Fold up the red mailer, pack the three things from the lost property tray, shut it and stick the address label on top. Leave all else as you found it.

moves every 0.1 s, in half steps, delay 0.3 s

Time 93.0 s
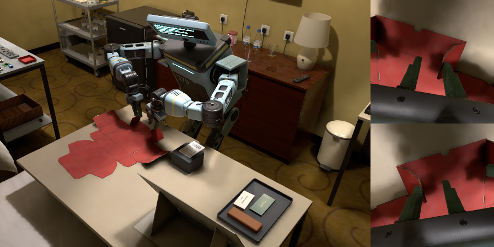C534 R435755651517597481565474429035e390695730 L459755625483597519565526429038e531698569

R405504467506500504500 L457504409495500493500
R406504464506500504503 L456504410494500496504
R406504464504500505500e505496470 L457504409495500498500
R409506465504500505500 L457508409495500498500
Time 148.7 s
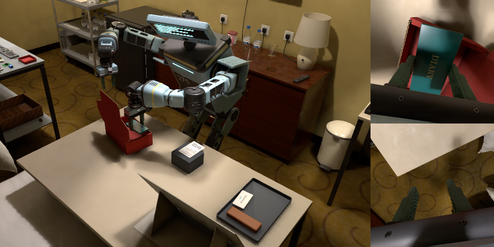C534 R390733688500600500420500439050e394675765 L436750613501600500427501431057e509688580

L497604499
L502566495
L503534497
L502520499498500501517
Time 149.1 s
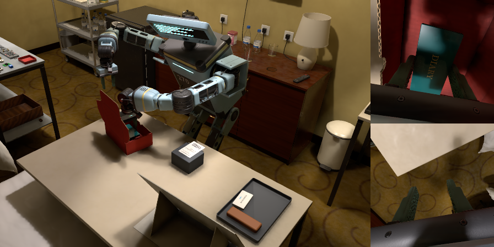C534 R390734689500600500420500439050e394675765 L427768622501600501420501440057e497698591

L501510497
hold
hold
hold
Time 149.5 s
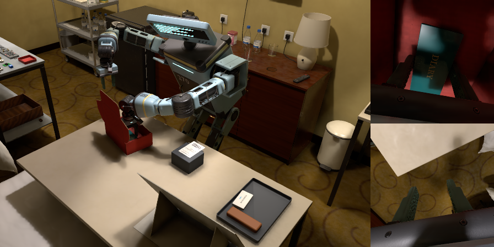C534 R390733689500600500420500439050e394675765 L427775621500600500420500440069e497703592

hold
L502446499e501464493
L503392497500498500500e509434484
L513368484500494500500e522428474
L535388469502486499500e539440463
L560424440502474499500e565456446
